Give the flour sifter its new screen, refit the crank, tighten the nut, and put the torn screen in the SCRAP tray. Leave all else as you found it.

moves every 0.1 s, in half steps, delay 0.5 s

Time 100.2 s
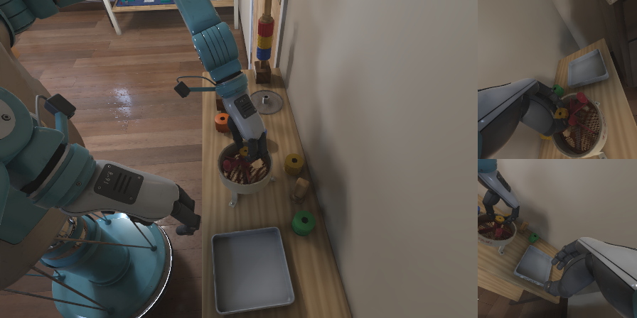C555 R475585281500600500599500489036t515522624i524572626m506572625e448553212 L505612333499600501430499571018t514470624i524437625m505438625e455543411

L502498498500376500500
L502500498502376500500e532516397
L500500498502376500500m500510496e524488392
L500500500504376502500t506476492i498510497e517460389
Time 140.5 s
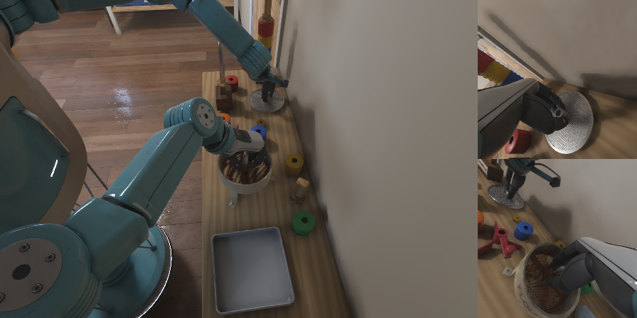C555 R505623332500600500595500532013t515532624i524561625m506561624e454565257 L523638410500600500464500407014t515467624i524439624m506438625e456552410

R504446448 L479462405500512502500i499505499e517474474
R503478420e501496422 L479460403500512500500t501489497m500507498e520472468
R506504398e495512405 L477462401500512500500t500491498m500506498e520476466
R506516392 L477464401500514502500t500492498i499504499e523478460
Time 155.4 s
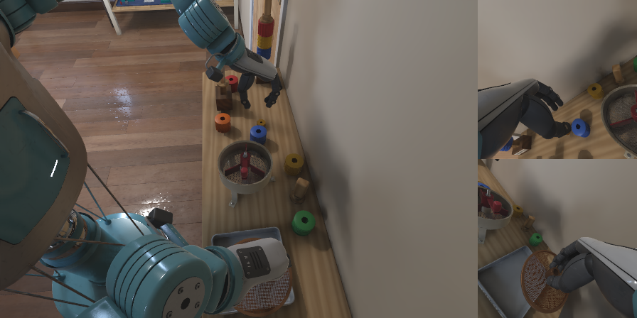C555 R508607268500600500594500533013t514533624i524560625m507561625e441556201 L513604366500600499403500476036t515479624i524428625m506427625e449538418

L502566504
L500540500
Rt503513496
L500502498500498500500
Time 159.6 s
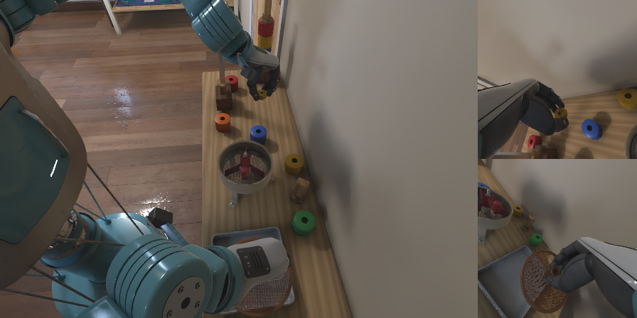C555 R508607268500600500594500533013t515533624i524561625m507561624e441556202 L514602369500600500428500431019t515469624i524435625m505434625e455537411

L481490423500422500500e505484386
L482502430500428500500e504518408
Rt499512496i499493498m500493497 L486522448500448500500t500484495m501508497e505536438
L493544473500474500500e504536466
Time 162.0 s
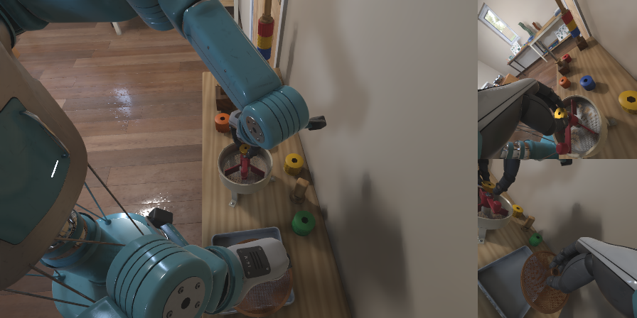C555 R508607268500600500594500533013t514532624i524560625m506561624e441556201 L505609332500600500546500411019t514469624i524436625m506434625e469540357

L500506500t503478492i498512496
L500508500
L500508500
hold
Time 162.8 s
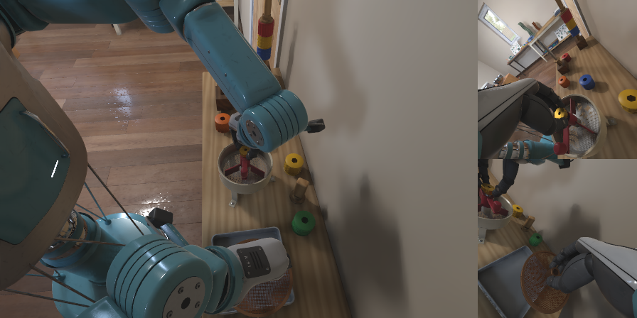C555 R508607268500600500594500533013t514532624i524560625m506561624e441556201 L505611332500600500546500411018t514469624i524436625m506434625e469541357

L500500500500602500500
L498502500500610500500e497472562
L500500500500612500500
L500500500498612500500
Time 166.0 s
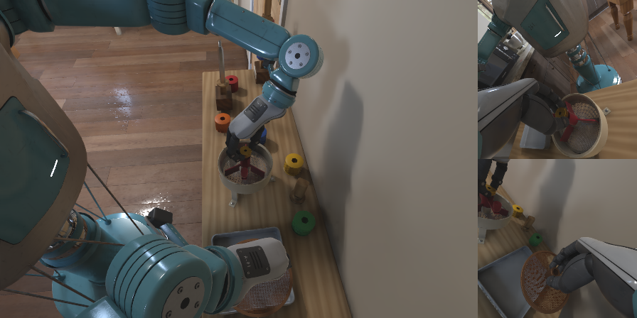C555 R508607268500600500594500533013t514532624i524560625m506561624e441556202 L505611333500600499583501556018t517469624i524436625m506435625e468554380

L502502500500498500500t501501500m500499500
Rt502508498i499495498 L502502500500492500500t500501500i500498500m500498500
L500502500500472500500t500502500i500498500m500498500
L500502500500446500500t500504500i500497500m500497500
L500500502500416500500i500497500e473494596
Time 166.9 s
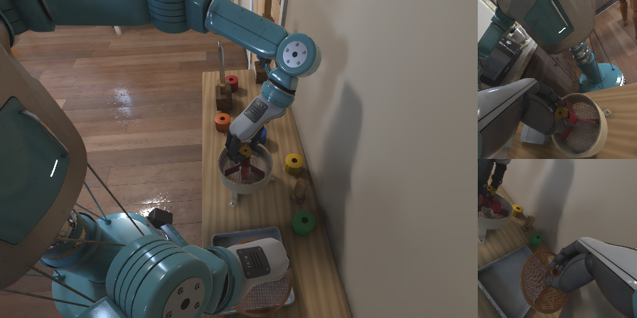C555 R508607268500600500594500533013t515532624i524560625m506560624e441556201 L505611333500600500574500567025t517472624i524432625m506432625e468554382

L500498500498416500500t499501500i499500500e476452536
L498500500498428500500
Ri498494498 L498498500498434500500
L498500500500432500500e495486506
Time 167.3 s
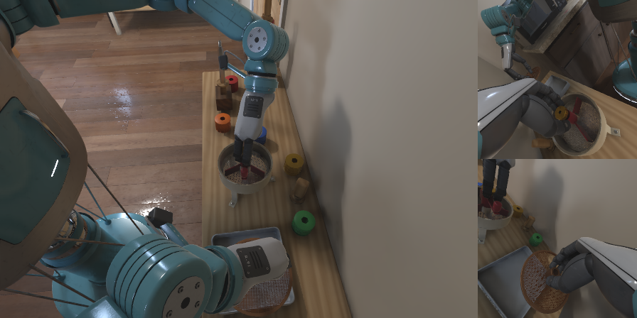C555 R508607268500600500594500533013t515532624i524560625m506560624e441556201 L505611333500600501510499600030t516475624i524430625m506430625e461553402

L498500498500428500500
L500500498498426500500
L502498498498420500500
L502498498500404500500
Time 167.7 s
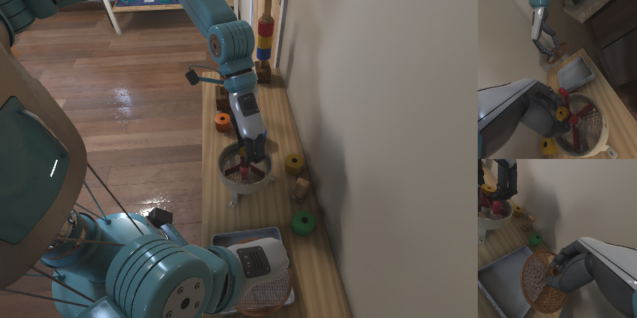C555 R508607268500600500594500533013t515532624i524560625m506561624e441556201 L505611333500600500453500588032t515476624i524430625m506429625e456543410

L502498498500390498500e539508436
Rm501495498 L500500498500380498500
Rt501510497 L500500500502378500500e545510400
L500502500502376500500
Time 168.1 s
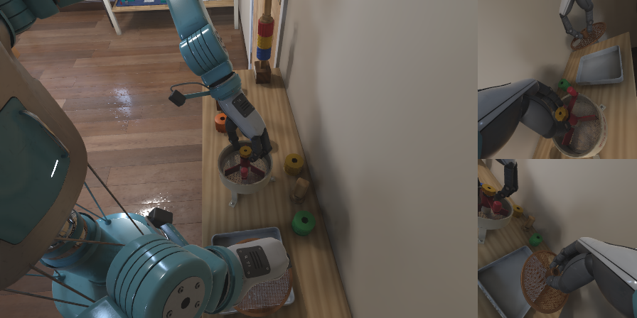C555 R508607268500600500594500533013t515532624i523561625m506561624e441556201 L505611333499600500415499553032t515476624i523430625m506429625e455542411

L500500500502376500500e530512395
L496502500502376502500e522484392
L498500500502376502500e514466393
L500498500502376500500e506482408
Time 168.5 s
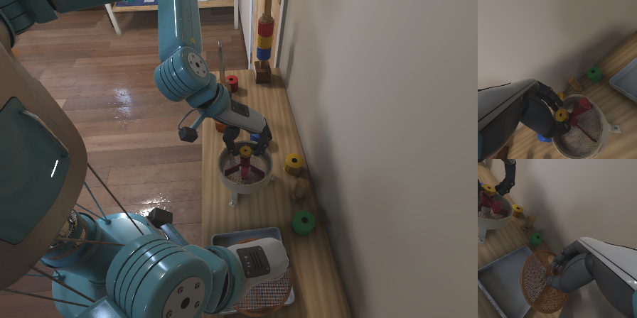C555 R508607268500600500594500533013t515532624i523561625m506561624e441556201 L505611333500600499403500476032t515476624i523430625m506429625e463544399

L500498498500382500500e501498424
L498500500500400500500e499502439
L498500500500424500500e499500456
L500500500500458500500
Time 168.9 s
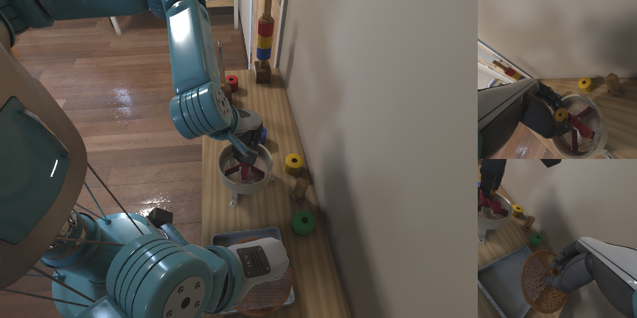C555 R508607268500600500594500533013t515532624i523561625m507561624e441556201 L505611333500600500458500409032t515477624i523430625m506429625e469545378

hold
L500500500
hold
Lt500497500i500503500m500503500
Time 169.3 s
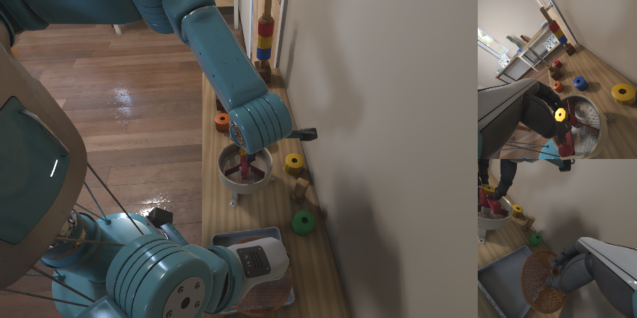C555 R508607268500600500594500533013t515532624i523561625m507561624e441556201 L505611333500600500536500407032t515477624i523430625m506429625e469543361

Lt500496500i500508500m500505500
L500500500500502500500t500496500i500504500m500505500
L500500500500506500500t500496500i500505500m500505500
L500500500500514500500i500504500m500505500
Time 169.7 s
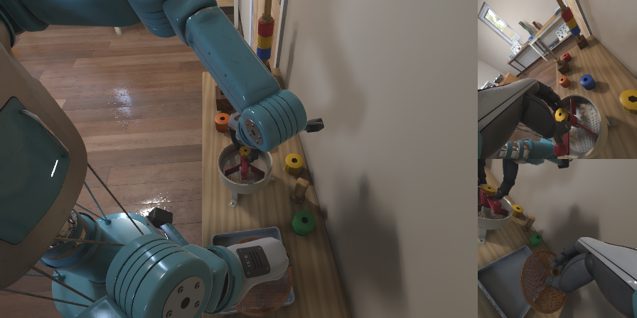C555 R508607268500600500594500533013t515532624i523561625m507561624e441556201 L505611333500600500547500412032t515477624i523430625m506429625e469543359

L500500500500538500500t500496499i500502499m500502499
L500500500500566500500t501487496i499506498m500506497e500470522
L500500500500594500500t501477492i498510496m499509495
L500498500500612500500t501476491i498511496m499511495
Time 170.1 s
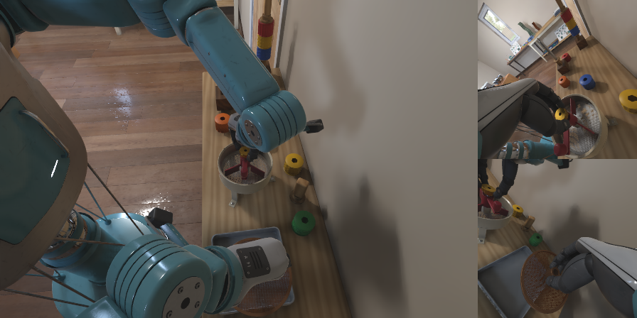C555 R508607268500600500594500533013t515532624i523561625m507561624e441556201 L505611333500600500546500411023t515473624i524435625m506434625e469543359

L500498500500620500500t501476492i499512497m500511496e491452561
L500498502500622500500
Rt500511497 L500498502500622500500m500511496
L502498500500622500500i498511496e478474590
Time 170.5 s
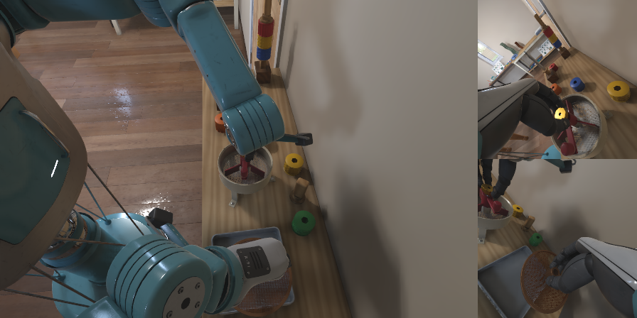C555 R508607268500600500594500533013t515532624i523561625m507561624e441556201 L505611333500600500512500401019t516471624i524437625m506436625e469540361

L500500500500622500500
L500500500500622500500e465512611
L500498502500622502500
L502500502498616502500e463498574
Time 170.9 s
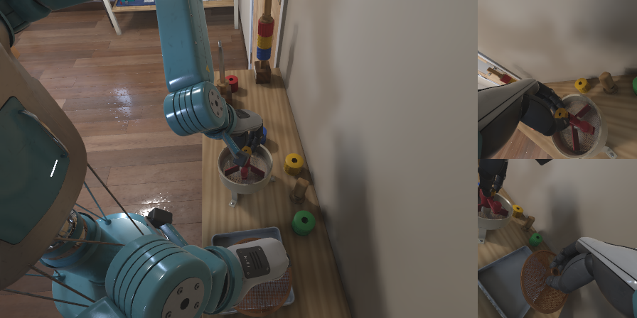C555 R508607268500600500594500533013t515532624i523561625m507561624e441556201 L505611332500600500431500427018t516470624i524438625m507436625e468531374

L502500502498588500500
L502500500498560500500
L502500500498548500500
L502500500500546500500
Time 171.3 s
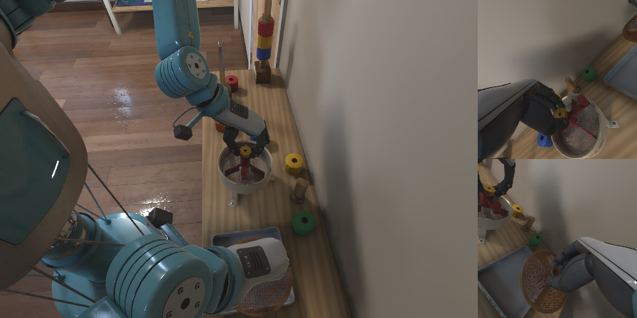C555 R508607268500600500594500533013t515532624i523561625m507561624e441557201 L504611332500600501400500508018t516470624i524438625m506436625e462529394

L502500500500544500500e501492494
L504500500500546500500e500534518
L504500500500548500500e498572536
L504500500500550500500e501586530
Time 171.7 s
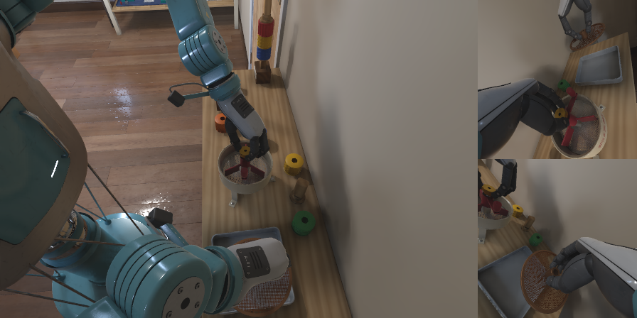C555 R508607268500600500594500533013t515532624i523561625m507561624e441557201 L504611332500600500422500563018t516470624i524438625m506436625e457528404

L502500500500552500500e502578516
L502500500500556498500e506574503
L504500500500574498500t499476491e516580480
Ri500495499 L504500500500596500500
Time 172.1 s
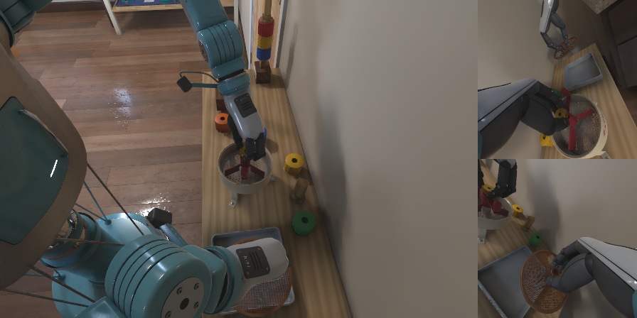C555 R508607268500600500594500533013t515532624i523561625m507561624e441556201 L504611332500600500447500585018t517470624i524438625m506437625e457528405

L504500500500612502500
Rt500510497 L502502498500620500500
Rt500508498i499496499 L502500498500608500500
Rm499496498 L500500498502590500500e530496395
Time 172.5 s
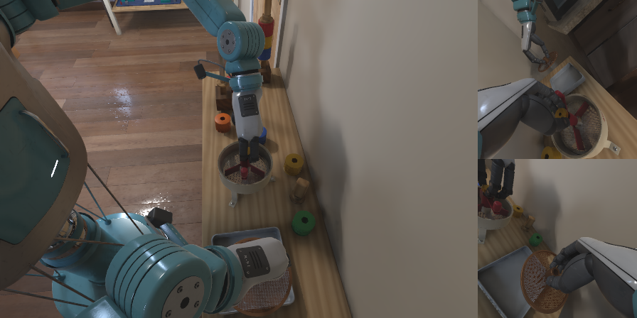C555 R508607268500600500594500533013t515532624i523561625m507561624e441556201 L504611333500600500484500599018t517470624i524438625m506437625e457544409

L500500498502558500500
hold
L500500498502506500500
hold
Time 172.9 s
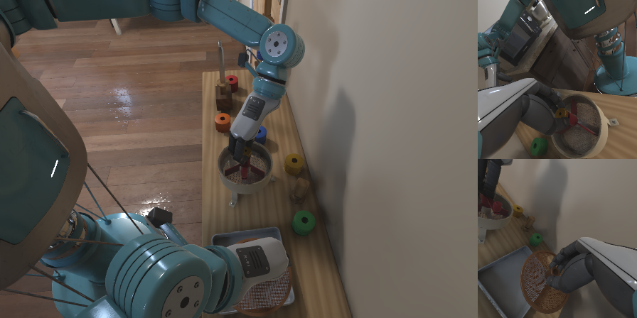C555 R508607268500600500594500533013t515532624i524560625m507561624e441556201 L504611333500600499560501580018t517470624i524438625m506437625e465554394

Lt498479493i498510497m500510496
Lt499490497i499504498m500505498
L500500498502498500500t500501500i500499500m499500500
L500500498502496500500m500499500
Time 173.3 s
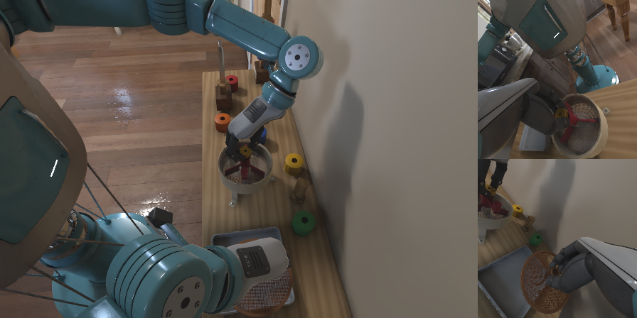C555 R508607268500600500594500533013t515532624i524561626m506561624e441556202 L505611333500600499583501556018t517470624i524438625m506437625e468554379

L500500498502492500500t500501500i500499500m500498500
L500500500502472500500t499501500i500498500m500498500
L500502502500446500500t499503500i500496500m500496500e487494563
L500502502500418500500t498504500i499493500m500495500
L500500502500394500500t498504500i499495500
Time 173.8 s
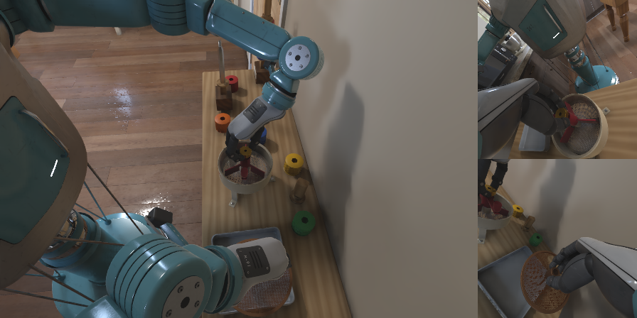C555 R508607268500600500594500533013t515532624i524561626m506561624e441556201 L505611333500600499583501555020t518471624i525437625m506436625e468554379

L500498502500388500500t498502500e454482605
L500498502498394500500
L500498500498402500500e465452558
L498498500498418500500
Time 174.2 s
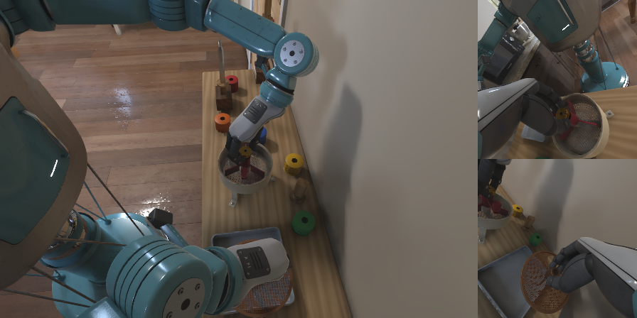C555 R508607268500600500594500533013t515532624i524561626m506561624e441556201 L505611332500600500570500571025t518474624i525434625m506433625e467553385

L498498502498432500500
L498502500498436500500
L498500500500436500500e496478504
L498500498500434502500e497512506
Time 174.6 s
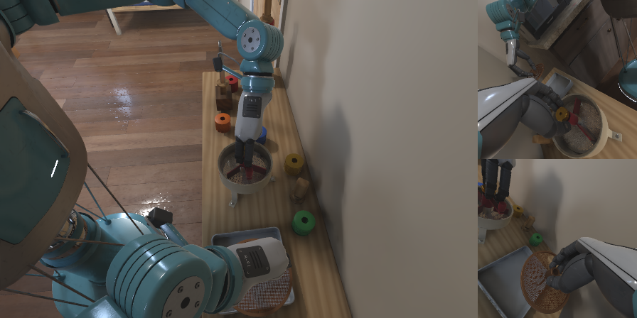C555 R508607268500600500594500533013t515532624i524561626m506561624e441557201 L505611332500600501501499600033t516477624i524429625m506430625e459550405

L500500500500428500500e502542502
L502500500498424498500
L504498500498410498500
L502498498500394500500
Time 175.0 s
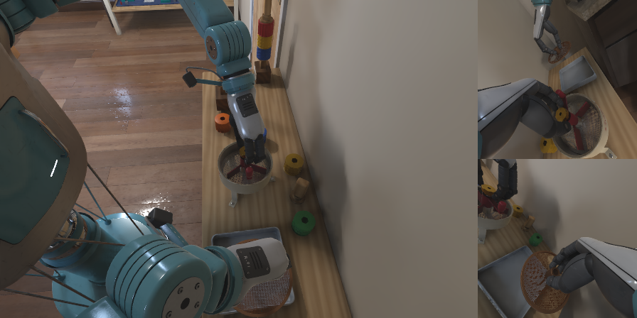C555 R508607268500600500594500533013t515532624i524561626m506561624e441556201 L505611333500600500449500586033t515477624i524429625m506429625e456540410

L500500498500382500500e545512421
L500500498500378500500
Ri498495498 L502500500502376500500e542516396
L500502500502376502500e534504391
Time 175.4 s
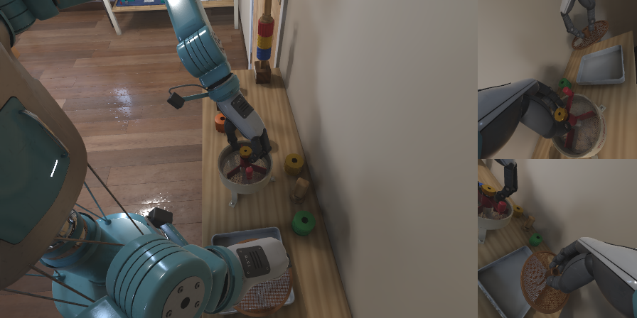C555 R508607268500600500594500533013t515532624i524561626m506561624e441556201 L504611333500600500414500550033t515477624i524429625m506429625e456545410

L498504498502378502500e527472388
L498500500504378500500e517450389
L500498500502376500500e509472402
L500498500500378500500e503494418
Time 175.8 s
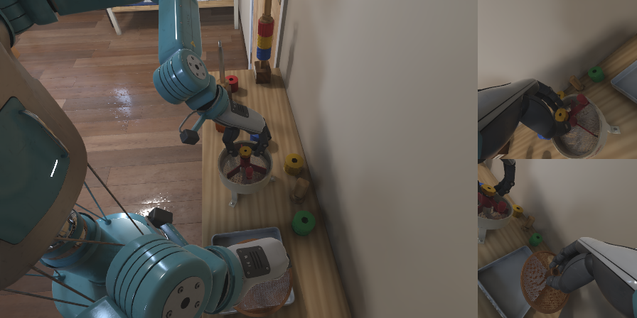C555 R508607268500600500594500533013t515532624i524561626m506561624e441556201 L505611332500600499404500472033t515477624i524429625m506429625e464548396

L498500500500394502500e499500434
L500498498502414500500e496500449
L500498498500448500500
L500500500500480500500
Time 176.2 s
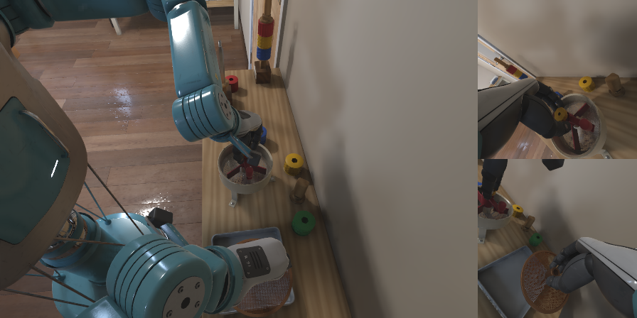C555 R508607268500600500594500533013t515532624i523560625m506561624e441556201 L505612333500600500462500408033t515477624i524429625m506429625e469544374

hold
hold
Lt500498500i500501500m500501500
L500502500500502500500t500494500i500507500m500505500
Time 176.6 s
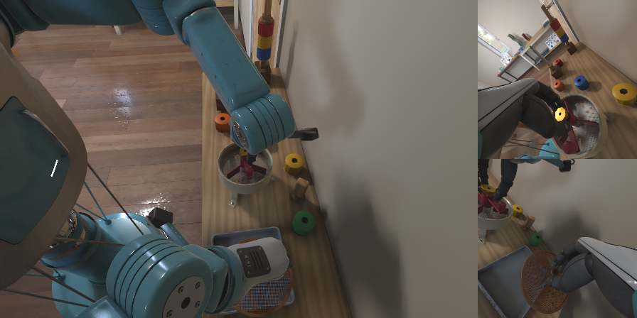C555 R508607268500600500594500533013t515532624i523560625m506561624e441556201 L505611332500600500538500408033t515477624i524429625m506429625e469544360

L500500502500506500500i500510500
L500500502500514500500t500495500i500505500m500505500
L500500500500536500500t500501500i500501500m500505500
L500500500500562500500t500499500i500502500m501500500
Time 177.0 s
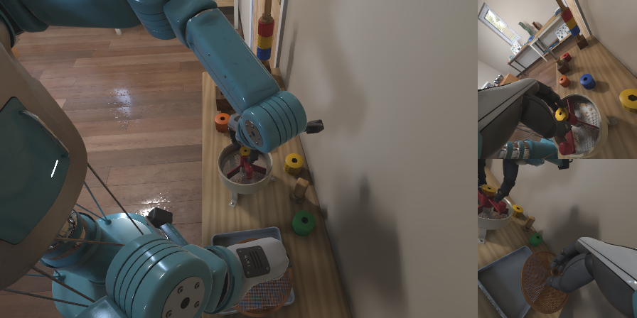C555 R508607268500600500594500533013t515532624i523560625m506561624e441556201 L505611332500600500546500411033t515477624i524429625m506429625e469544359

L502500500500590498500t500489497i499507498m500503498e498460536
L502500498500610500500t501479494i498511497m499507497
L500498498500620500500t502475491i498514495m499512495
L500498500500622500500e487456577
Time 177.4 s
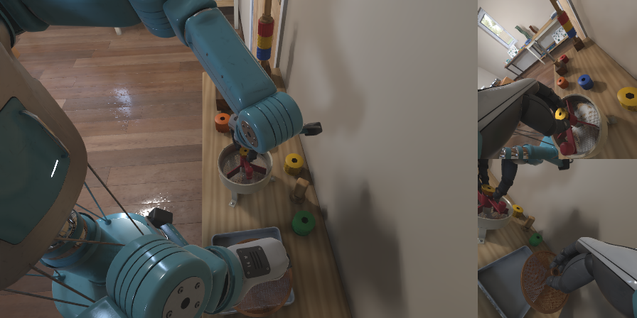C555 R508607268500600500594500533013t515532624i523560625m506561624e441556201 L505611333500600500539500408023t516473625i524435626m506435625e469544359

L500498500500622500500t503476491i498514495m500512495
L502498500500622500500i497513496e478472588
L502498500500622502500
L500498500498622502500
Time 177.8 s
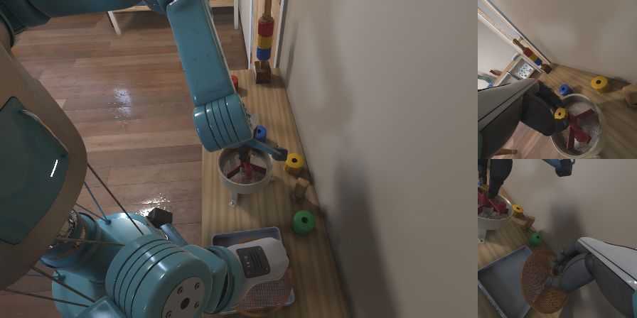C555 R508607268500600500594500533013t515532624i523560625m506561624e441556201 L505611332500600500471500404019t515470624i524437625m506436625e469537366

L500498500498620500500
L500500500498614500500
L502500500500590500500
L502500500500566500500
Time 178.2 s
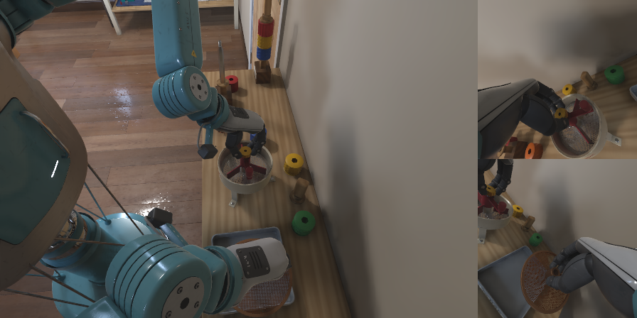C555 R508607268500600500594500533013t515532624i523560625m506561624e441557201 L505611332500600500407500463018t515470624i524438625m506437625e466530383

L500500500500552500500
L500500500500548500500t500476491i498514495
L502500498500546500500e500502502
L502500498500548500500e500538518
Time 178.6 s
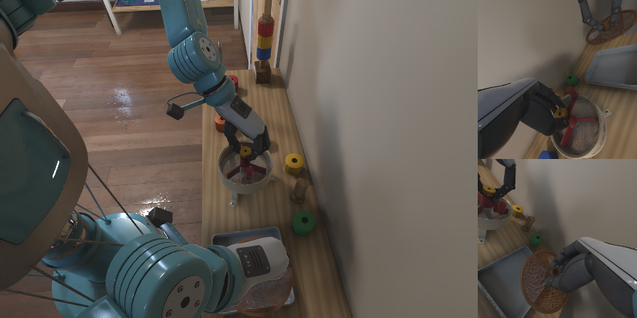C555 R508607268500600500594500533013t515532624i523560625m506561624e441557201 L504611333500600500410500544018t516470624i524437626m505437624e458530403

L502500498500552500500e501570526
L502500498500554500500e499578524
L502500500500554500500e503578512
L502498500500562500500i497512496m500509496e509578495
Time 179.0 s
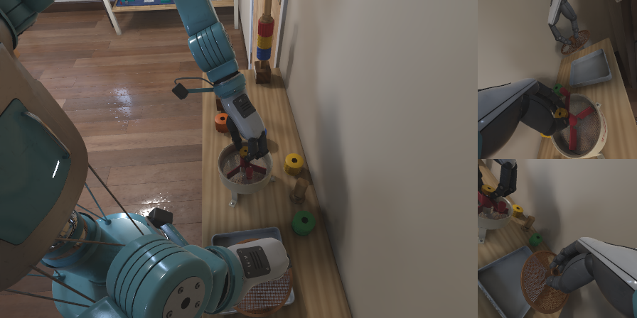C555 R508607268500600500594500533013t515532624i523560625m506561624e441557201 L504611333500600500434499575018t516470624i524438625m505437624e457527404

L502500500500582500500e519578470
L502500500500602500500
L502500500500616500500
L502500498500618500500
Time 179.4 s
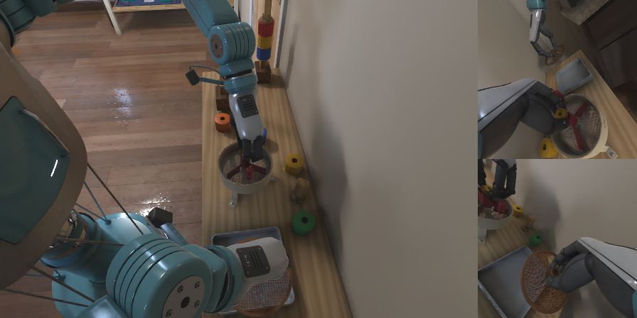C555 R508607268500600500594500533013t515532624i523560625m506561624e441556201 L504611332500600500465500594018t516471624i525438625m506438624e457538408

L500500498500604500500
L500500498502582500500e527492404
L500500498502548500500
hold
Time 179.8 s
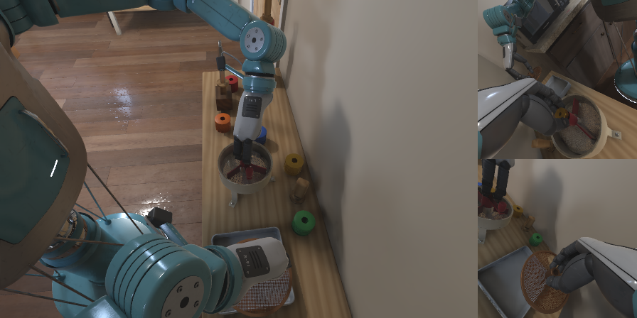C555 R508607268500600500594500533013t515532624i523560625m506561624e441556201 L504611333500600500527500596018t516470624i524437625m505437624e460553403

hold
Lt499476491i497514495
Lt499482494i498511496m500507497
Lt500494498i499504499m500502499
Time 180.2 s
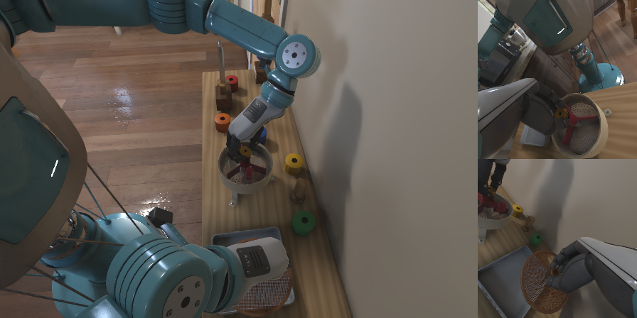C555 R508607268500600500594500533013t515532624i523560625m506561624e441556201 L505611333500600499581501558018t516470624i524437626m505437624e468555382

L500500498502498500500t500501500i500499500m500499500
L500500498502496500500t500501500i500499500m500499500
L500500500502488500500t499501500i500498500m500498500
L500500500502464500500t499502500i500498500m500497500
L500500502502438500500t499505500i499494500m500494500e482494570
L500500504500410500500t499505500
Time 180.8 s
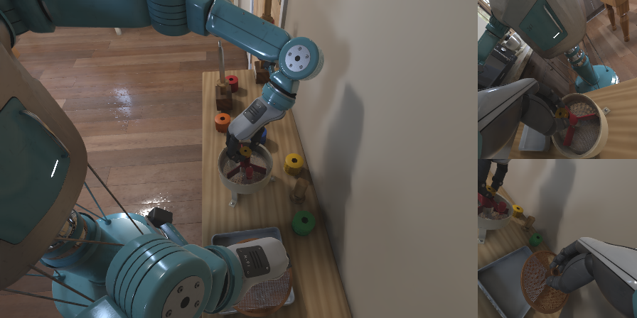C555 R508607268500600500594500533013t515532624i523560625m506561624e441556201 L505611332500600499583501555019t517471624i524437626m505437624e469554379

L500498502500390500500t499503500i499497500m501497501
L498498502498388500500t499500500e455478600
L498498500498396500500
L498500500498408500500e468452553
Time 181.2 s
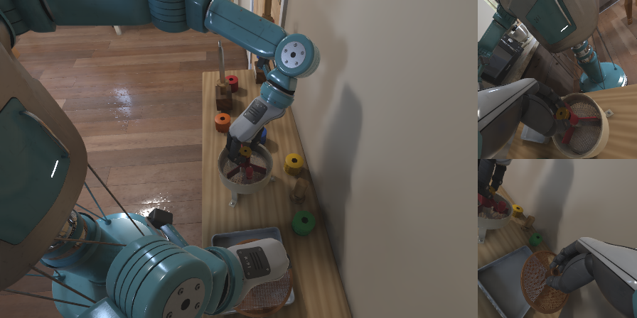C555 R508607268500600500594500533013t515532624i523560625m506561624e441557201 L505611332500600500572500570025t516474624i525433626m505434624e468554383

L498500500498422500500
L500500502498432500500
Rt500508498i500496499m501497500 L498500500498436500500
L496500500500434502500e495496506
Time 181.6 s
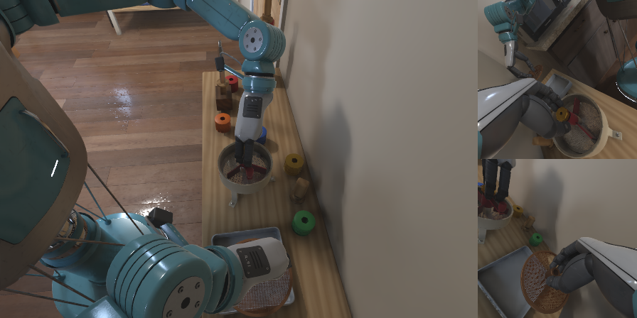C555 R508607268500600500594500533013t515532624i523560625m506561624e441556201 L505611333500600501504499600033t515477624i523429626m506430625e460551403

L498500498500428502500e500524504
L502500500500424500500
L504498500500416498500
L502498498500402498500
